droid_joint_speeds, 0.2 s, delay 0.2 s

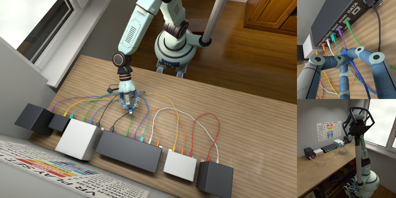R joints 25 11 111 83 39 69, 562 -96 898, 69 32 -65, -60 -25 -76, 4, tips 0 -2 138, 14 2 144, -14 1 144. Torso joints 97. Base. Camera 796 126 1649, -38 -18 -91, -31 95 -6

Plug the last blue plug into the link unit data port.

[-0.27, 0.32, -0.21, 1.01, -0.68, -0.41, 0.87, 0.000, 0.000, 0.000, 0.000, 0.000, 0.000, 0.000, 0.000, 0.000, 0.000, 0.000, 0.000, 0.00]
